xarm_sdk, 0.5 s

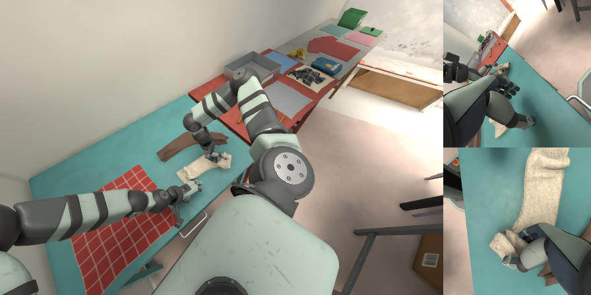R 300 -324 836, -72 -41 -56, 48 28 -83, 30, tips 12 18 104, 18 62 105, 4 60 105, -11 59 102. L 287 -108 851, 1 1 -100, 10 99 1, 59, tips 13 -4 104, 17 -75 105, 3 -75 105, -10 -75 102. Base. Head -52 58. Camera 97 -56 1491, 32 -42 -85, -79 -62 0
right.set_servo_cartesian([300.0, -324.0, 835.7, -124.1, -0.2, 120.0])
right.set_gripper_position(314)
right.move_thumb(12.3, 18.4, 104.2)
right.move_index(17.9, 61.7, 105.1)
right.move_middle(3.5, 59.9, 105.4)
right.move_ring(-10.9, 59.2, 101.8)
left.set_servo_cartesian([287.4, -108.2, 850.8, 179.2, 0.5, 174.1])
left.set_gripper_position(618)
left.move_thumb(12.7, -3.7, 104.3)
left.move_index(17.4, -75.0, 105.3)
left.move_middle(3.3, -75.0, 105.0)
left.move_ring(-10.4, -74.8, 102.5)
base.move(0.0, 0.0, 0.0)
head.move(-51.9, 58.0)

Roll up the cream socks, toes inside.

right.set_servo_cartesian([312.2, -317.3, 841.7, -130.9, -0.2, 119.8])
right.set_gripper_position(298)
right.move_thumb(12.5, 18.9, 104.4)
right.move_index(17.7, 60.4, 105.6)
right.move_middle(3.6, 60.2, 105.5)
right.move_ring(-10.8, 59.6, 101.8)
left.set_servo_cartesian([287.5, -108.2, 851.7, 179.2, 0.6, 174.1])
left.set_gripper_position(619)
left.move_thumb(12.7, -3.6, 104.3)
left.move_middle(3.2, -75.0, 105.0)
left.move_ring(-10.4, -75.0, 102.5)
base.move(0.2, -0.2, 0.0)
